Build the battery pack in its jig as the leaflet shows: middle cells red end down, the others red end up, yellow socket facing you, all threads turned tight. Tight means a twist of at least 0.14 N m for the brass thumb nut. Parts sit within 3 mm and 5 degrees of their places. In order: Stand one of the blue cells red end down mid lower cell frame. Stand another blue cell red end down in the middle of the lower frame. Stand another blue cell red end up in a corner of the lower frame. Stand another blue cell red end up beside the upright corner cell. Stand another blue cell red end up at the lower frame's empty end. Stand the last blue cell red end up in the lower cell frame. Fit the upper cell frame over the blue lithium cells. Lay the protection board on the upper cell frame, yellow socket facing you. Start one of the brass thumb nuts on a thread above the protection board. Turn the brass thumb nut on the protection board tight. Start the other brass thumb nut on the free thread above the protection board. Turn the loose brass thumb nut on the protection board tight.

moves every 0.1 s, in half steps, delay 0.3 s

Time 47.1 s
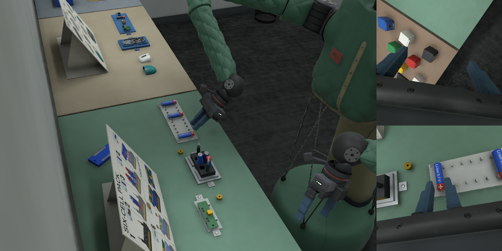C540 R509765569433571476466500594020e511662685 L587732435468591473577542547110e727700425

hold
R501512502500500500504e493534500
R501524502e489562505
R499530503
R499528503498502501500
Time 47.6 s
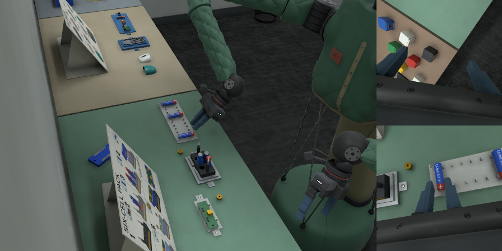C540 R509765569433571476466500594020e511662685 L587731436468591473577542547110e727700425

R504524502 L501498502
R503514501
R501506502
hold
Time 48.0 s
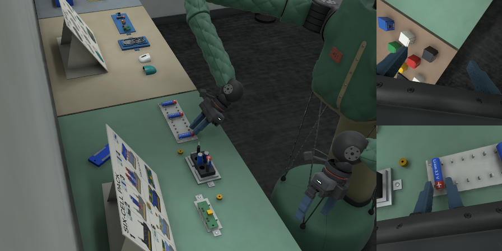C540 R508771569433571476466500594024e509671686 L587731436468591473577542547110e727699425

hold
R501498502500500500476
hold
hold
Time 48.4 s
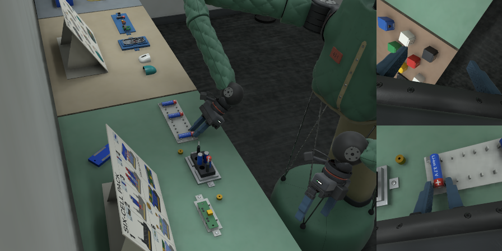C540 R508773568433570476467500594024e508673686 L587732435468591473577542547110e727699425

hold
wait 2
R502482503
R501464502e503476501
R502438499502498496500e508458505
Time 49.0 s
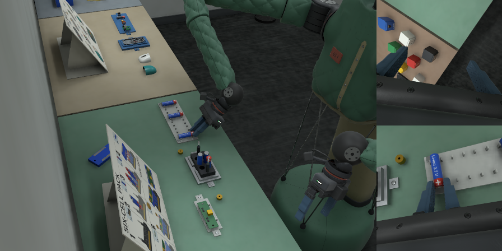C540 R508773568433570476467500594017e508673686 L587732435468591473577542547110e727699425

R502414496507498493500e512442504
R504398488515498486500e516422495
R504392476524494478500e519412474
R506394459532492469500e518412449
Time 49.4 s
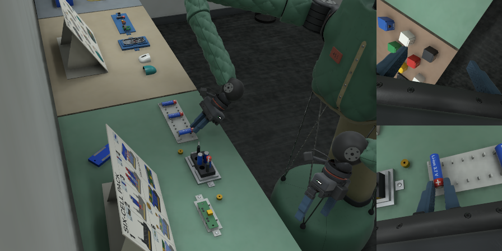C540 R509766568434571476466500594017e510668687 L587732435468591473577542547110e727699425

R508406444540490462500
R511426430545486454500
R515446421544484450500
R516468415542484446500
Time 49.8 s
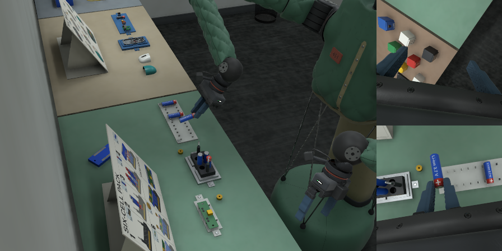C540 R509744563447584487461490592017e514649684 L587731435467591473577542547110e727699425

R518486414543484443500
R516498418540484443500
R517502420536484443500
R519510423535484441500e518578341
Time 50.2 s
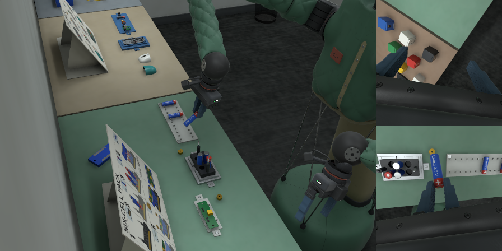C540 R512732545482597514445478580017e514643659 L587732435468591473577542547110e727699425

R516514430532484441500e534568336
R512518446527488448500e539560357
R508524467519492462500e537548391
R504542488509496480500e523546430
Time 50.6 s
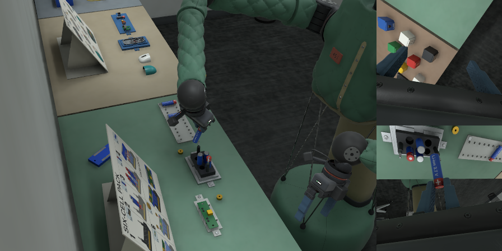C540 R515733527521588542427486567017e515656628 L587732435468591473577542547110e727699425

R502556499e511548456
R500558504500500500500
R499548503
R501532502
